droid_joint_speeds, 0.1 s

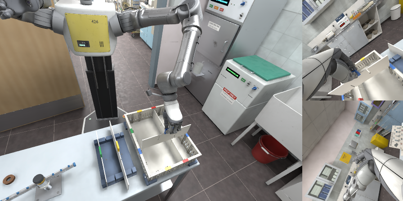R joints 107 66 -60 137 -145 92 8, 560 -69 695, 73 67 14, 68 -72 -9, 104, tips 9 -10 133, 25 112 135, 7 113 135, -11 113 131. L joints 102 67 -124 90 -109 34 -108, 690 361 227, 0 0 -100, -98 -21 0, 2, tips 17 -42 134, 24 -60 134, 8 -61 136, -11 -62 131. Torso joints 834. Camera 1061 145 787, -70 21 -68, 20 97 10

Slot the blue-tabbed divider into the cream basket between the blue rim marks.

[0.00, 0.00, 0.00, 0.00, 0.00, 0.00, 0.00, 0.00, 0.000, 0.000, 0.000, 0.000, 0.000, 0.000, 0.000, 0.000, 0.000, 0.000, 0.000, 0.000, -0.06, -0.03, 0.01, -0.01, -0.08, -0.02, 0.08, 1.00, 0.000, 0.000, 0.000, 0.000, 0.000, 0.000, 0.000, 0.000, 0.000, 0.000, 0.000, 0.000, 0.000]
